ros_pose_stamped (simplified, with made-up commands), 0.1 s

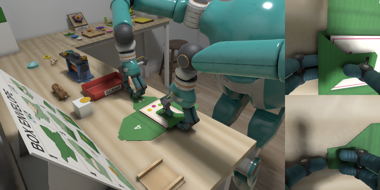R 444 -247 7, 1 12 -99, 0 99 12, 18, tips 0 -18 129, 12 18 131, -12 17 130. L 450 -23 6, 1 -20 -98, 0 -98 20, 32, tips 0 24 126, 12 -25 130, -12 -25 131. Base. Camera 844 329 436, -52 -68 -53, -77 64 -7
right_pose: {position: {x: 0.4442, y: -0.2466, z: 0.0066}, orientation: {x: 0.003, y: 0.998, z: 0.060, w: 0.004}}
right_gripper: {position: 0.0181}
right_thumb: {thumb_x: 0.0000, thumb_y: -0.0180, thumb_z: 0.1294}
right_index: {index_x: 0.0115, index_y: 0.0175, index_z: 0.1305}
right_middle: {middle_x: -0.0115, middle_y: 0.0168, middle_z: 0.1304}
left_pose: {position: {x: 0.4496, y: -0.0235, z: 0.0061}, orientation: {x: 0.995, y: -0.002, z: 0.006, w: 0.100}}
left_gripper: {position: 0.0317}
left_thumb: {thumb_x: 0.0000, thumb_y: 0.0240, thumb_z: 0.1265}
left_index: {index_x: 0.0115, index_y: -0.0248, index_z: 0.1303}
left_middle: {middle_x: -0.0115, middle_y: -0.0249, middle_z: 0.1305}
base: {forward: 0.0000, left: 0.0000, turn_left: 0.000}

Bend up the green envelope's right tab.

right_pose: {position: {x: 0.4449, y: -0.2469, z: 0.0063}, orientation: {x: 0.003, y: 0.998, z: 0.060, w: 0.004}}
right_gripper: {position: 0.0183}
right_thumb: {thumb_x: 0.0000, thumb_y: -0.0181, thumb_z: 0.1294}
right_index: {index_x: 0.0115, index_y: 0.0176, index_z: 0.1305}
right_middle: {middle_x: -0.0115, middle_y: 0.0170, middle_z: 0.1305}
left_pose: {position: {x: 0.4496, y: -0.0235, z: 0.0009}, orientation: {x: 0.995, y: -0.002, z: 0.005, w: 0.097}}
left_gripper: {position: 0.0280}
left_thumb: {thumb_x: 0.0000, thumb_y: 0.0233, thumb_z: 0.1283}
left_index: {index_x: 0.0115, index_y: -0.0209, index_z: 0.1294}
left_middle: {middle_x: -0.0115, middle_y: -0.0221, middle_z: 0.1293}
